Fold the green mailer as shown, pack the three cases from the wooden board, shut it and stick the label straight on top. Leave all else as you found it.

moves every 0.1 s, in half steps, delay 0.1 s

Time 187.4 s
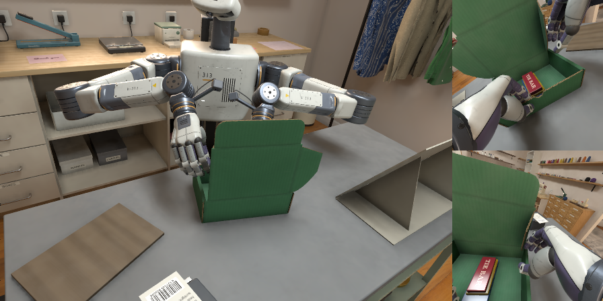C532 R498607401542587475491476403033t515521624i521568624m504572626r487573622l473574609e399595452 L525625428473596487484508598000t516460623i521448625m504449624r488450622l472451609e616590475

R540510482495518504500i501501501
R537512475495516507500i501503501
R537512470495514507500i500504501
R533514467495514507500i500504501
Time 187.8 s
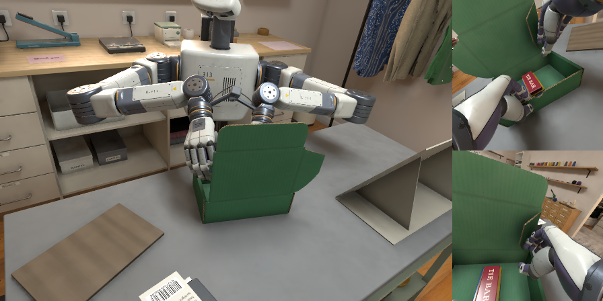C532 R506609397535587466479472406033t515521624i521568625m504572626r487573622l473574609e413594445 L525625428473596487484509598000t516460623i521448625m504449624r488450622l472451609e616589475

R532514466495514507500i500505501
R525512471498512506500
Ri500505501
hold
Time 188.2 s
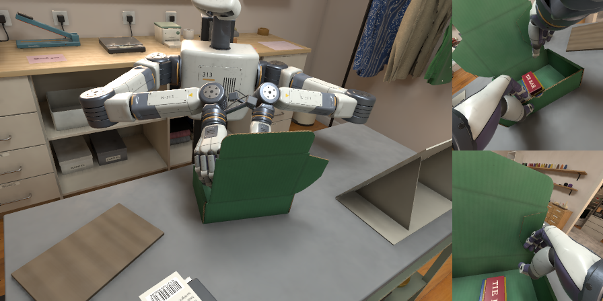C532 R510610392530587462473469409034t515521624i521570625m504572626r487573622l473574609e420594442 L525625428473596487483509598000t516460623i521448625m504449624r488450622l472451609e616589475

R501504496500500500500i501504500
Ri501504500
R498502499500498500500
R481496516503490495500i500505501e465494512
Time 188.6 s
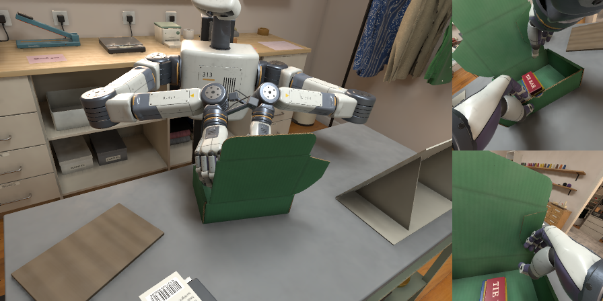C532 R510611392530587461473469409035t515521624i521571625m504572626r487573622l473574609e421594442 L525625428473596487483509598000t516460623i521448625m504449624r488450622l472451609e616589475

R462488536506482492500
R443482542509474491500
R437486536511470491500
R431488517512470494500i501500500
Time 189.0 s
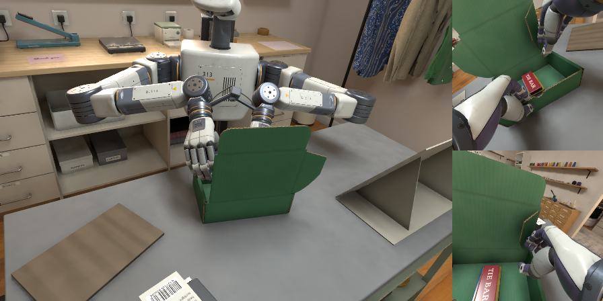C532 R502608399538587469484473405037t515521624i521575626m504572626r487572622l473574609e410594446 L525625428473596487483509598000t516460623i521448625m504449624r488450622l472451609e616589475

R429492503512472497500t500506500i500493500m500495500r500495500l500496500 Lt503475488i499515493m501506497r501504498
R430494494512476501500i500493499 L500520500t501491497i500505498m500502499r500501499l501500500
R441496493509482504500i499492499m500494500r500495500l500496500 Lt500501500i500499500m500499500r500499500l500499500
R458500500505488506500t500503499m500499499r500497500l500496500 L500516500t500503500i500497500m499497500r500497500l498496501
